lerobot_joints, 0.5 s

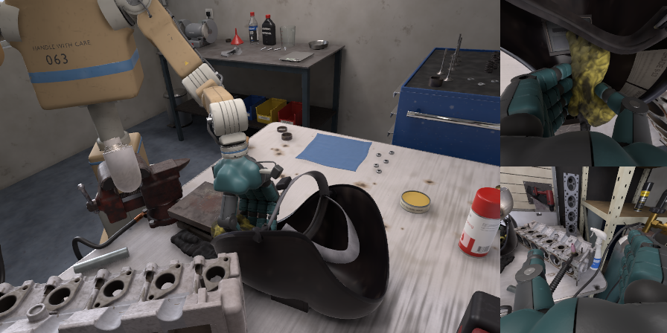R joints 5 35 111 66 -32 59, 628 -260 354, 87 48 -14, 49 -87 7, 156, tips 0 -96 181, 43 93 184, 14 93 184, -14 93 184, -43 93 184. L joints 39 31 57 -152 82 -47, 680 446 144, 28 3 -96, 72 -67 19, 43, tips 0 36 180, 43 -33 184, 14 -33 184, -14 -33 184, -43 -33 184. Torso joints 603. Camera 1256 400 673, -84 10 -53, 17 98 -9
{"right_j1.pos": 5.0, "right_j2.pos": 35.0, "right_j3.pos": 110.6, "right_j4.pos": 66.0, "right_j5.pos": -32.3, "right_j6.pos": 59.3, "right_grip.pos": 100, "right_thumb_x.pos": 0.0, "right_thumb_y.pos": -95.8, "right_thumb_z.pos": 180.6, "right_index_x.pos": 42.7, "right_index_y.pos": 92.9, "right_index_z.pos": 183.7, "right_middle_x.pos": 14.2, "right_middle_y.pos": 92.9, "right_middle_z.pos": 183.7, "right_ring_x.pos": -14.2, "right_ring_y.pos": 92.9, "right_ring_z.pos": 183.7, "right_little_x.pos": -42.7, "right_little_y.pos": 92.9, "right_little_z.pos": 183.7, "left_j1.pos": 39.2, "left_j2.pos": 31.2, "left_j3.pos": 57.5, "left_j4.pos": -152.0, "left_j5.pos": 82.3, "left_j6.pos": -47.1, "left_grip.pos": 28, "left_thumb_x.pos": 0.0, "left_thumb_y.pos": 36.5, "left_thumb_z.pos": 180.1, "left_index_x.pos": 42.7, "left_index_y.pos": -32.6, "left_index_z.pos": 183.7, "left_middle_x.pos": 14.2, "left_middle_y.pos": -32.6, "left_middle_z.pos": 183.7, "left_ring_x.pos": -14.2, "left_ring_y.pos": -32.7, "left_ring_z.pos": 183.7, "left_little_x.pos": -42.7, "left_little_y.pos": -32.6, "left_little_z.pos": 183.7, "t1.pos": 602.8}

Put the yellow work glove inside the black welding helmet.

{"right_j1.pos": 5.0, "right_j2.pos": 35.0, "right_j3.pos": 110.5, "right_j4.pos": 66.1, "right_j5.pos": -32.3, "right_j6.pos": 59.2, "right_grip.pos": 100, "right_thumb_x.pos": 0.0, "right_thumb_y.pos": -95.8, "right_thumb_z.pos": 180.6, "right_index_x.pos": 42.7, "right_index_y.pos": 92.8, "right_index_z.pos": 183.7, "right_middle_x.pos": 14.2, "right_middle_y.pos": 92.8, "right_middle_z.pos": 183.7, "right_ring_x.pos": -14.2, "right_ring_y.pos": 92.8, "right_ring_z.pos": 183.7, "right_little_x.pos": -42.7, "right_little_y.pos": 92.8, "right_little_z.pos": 183.7, "left_j1.pos": 41.2, "left_j2.pos": 31.7, "left_j3.pos": 45.9, "left_j4.pos": -149.7, "left_j5.pos": 65.6, "left_j6.pos": -50.6, "left_grip.pos": 18, "left_thumb_x.pos": 0.0, "left_thumb_y.pos": 27.6, "left_thumb_z.pos": 178.4, "left_index_x.pos": 42.7, "left_index_y.pos": -28.3, "left_index_z.pos": 182.8, "left_middle_x.pos": 14.2, "left_middle_y.pos": -29.2, "left_middle_z.pos": 182.7, "left_ring_x.pos": -14.2, "left_ring_y.pos": -28.3, "left_ring_z.pos": 182.8, "left_little_x.pos": -42.7, "left_little_y.pos": -29.2, "left_little_z.pos": 182.7, "t1.pos": 602.8}
